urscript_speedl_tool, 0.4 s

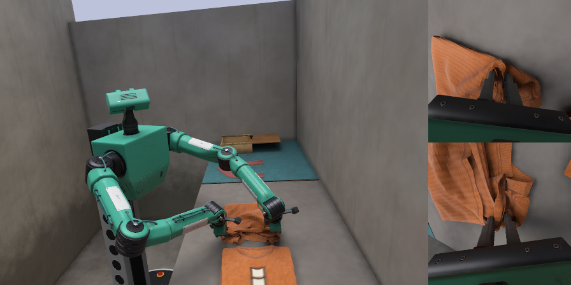R -11 803 1259, 20 81 55, -8 57 -82, 18. L 218 800 1254, 11 82 57, -7 57 -82, 18. Base. Camera 840, -2 28 96, 100 8 0

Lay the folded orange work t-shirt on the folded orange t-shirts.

speedl(in_tool([0.006, 0.008, -0.058, -0.10, 0.00, -0.02]), a=5) # right
rq_move(206) # right
speedl(in_tool([0.002, 0.011, -0.058, -0.11, 0.00, 0.00]), a=5) # left
rq_move(212) # left
set_base([0.000, 0.000, 0.000])
